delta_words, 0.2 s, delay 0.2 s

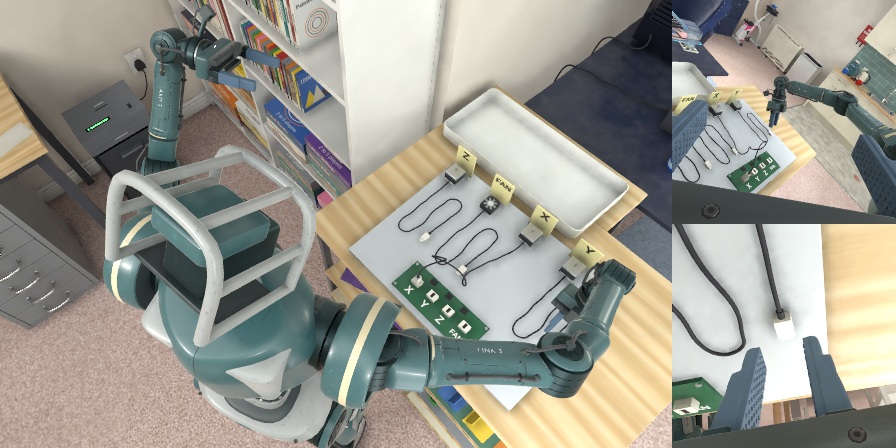R 423 1163 333, -34 90 -29, 66 0 -75, 30. L -206 715 754, 93 12 -34, -27 -37 -89, 110. Base. Camera 1236, -7 87 48, 100 8 0

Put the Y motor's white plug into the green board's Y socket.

R left 4 down 17 near 5 tipnear 1 tipleft 2 L right 0
